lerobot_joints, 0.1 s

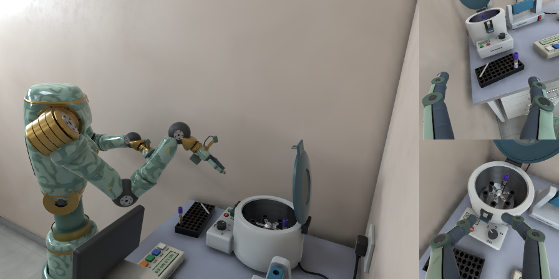R joints 34 -9 0 113 -25 -95 91, 489 -187 258, 70 -28 -65, -28 -95 11, 27, tips 0 -19 96, 0 18 97. L joints -2 46 -21 134 -128 35 -121, 336 70 187, 58 -73 -35, -81 -50 -30, 83, tips 0 50 96, 0 -49 97. Torso joints 401. Camera 224 -935 628, 27 91 -33, 96 -28 1
{"right_j1.pos": 33.8, "right_j2.pos": -8.7, "right_j3.pos": 0.5, "right_j4.pos": 113.4, "right_j5.pos": -24.6, "right_j6.pos": -94.7, "right_j7.pos": 90.7, "right_grip.pos": 32, "right_thumb_x.pos": 0.0, "right_thumb_y.pos": -19.2, "right_thumb_z.pos": 96.4, "right_index_x.pos": 0.0, "right_index_y.pos": 18.5, "right_index_z.pos": 97.0, "left_j1.pos": -1.6, "left_j2.pos": 46.0, "left_j3.pos": -20.8, "left_j4.pos": 134.3, "left_j5.pos": -127.7, "left_j6.pos": 35.2, "left_j7.pos": -120.6, "left_grip.pos": 100, "left_thumb_x.pos": 0.0, "left_thumb_y.pos": 49.7, "left_thumb_z.pos": 96.4, "left_index_x.pos": 0.0, "left_index_y.pos": -49.4, "left_index_z.pos": 96.7, "t1.pos": 401.2}

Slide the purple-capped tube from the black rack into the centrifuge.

{"right_j1.pos": 29.7, "right_j2.pos": -9.7, "right_j3.pos": -0.7, "right_j4.pos": 117.7, "right_j5.pos": -20.6, "right_j6.pos": -102.0, "right_j7.pos": 86.9, "right_grip.pos": 32, "right_thumb_x.pos": 0.0, "right_thumb_y.pos": -19.0, "right_thumb_z.pos": 96.9, "right_index_x.pos": 0.0, "right_index_y.pos": 18.8, "right_index_z.pos": 97.1, "left_j1.pos": -1.6, "left_j2.pos": 46.0, "left_j3.pos": -20.8, "left_j4.pos": 134.4, "left_j5.pos": -127.7, "left_j6.pos": 35.3, "left_j7.pos": -120.5, "left_grip.pos": 100, "left_thumb_x.pos": 0.0, "left_thumb_y.pos": 49.7, "left_thumb_z.pos": 96.4, "left_index_x.pos": 0.0, "left_index_y.pos": -49.4, "left_index_z.pos": 96.7, "t1.pos": 400.8}
